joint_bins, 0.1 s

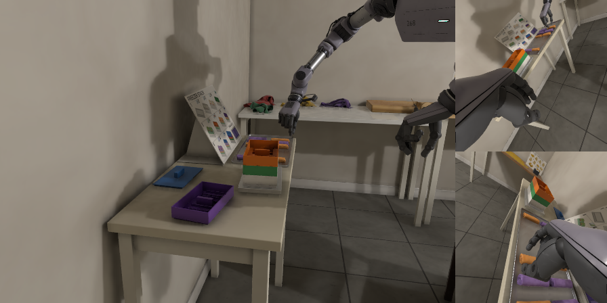R joints -45 73 101 117 -20 -71, 268 -481 78, 3 4 -100, 77 64 5, 16, tips 14 25 124, 22 68 125, 5 43 74, -11 40 66, -27 37 60. L joints -25 23 142 47 -84 -39, 280 219 189, 1 -1 -100, -46 89 -1, 21, tips 15 -29 124, 22 -65 126, 5 -65 125, -11 -40 66, -27 -38 59. Torso joints 718. Base. Camera 1033 916 455, -30 -91 -29, -95 32 0

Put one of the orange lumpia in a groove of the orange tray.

128 128 128 127 128 128 42 128 128 128 128 128 128 128 128 128 128 128 128 128 128 128 127 129 128 128 129 129 55 128 128 128 128 128 128 128 128 128 128 128 128 128 128 128 128 122 129 132
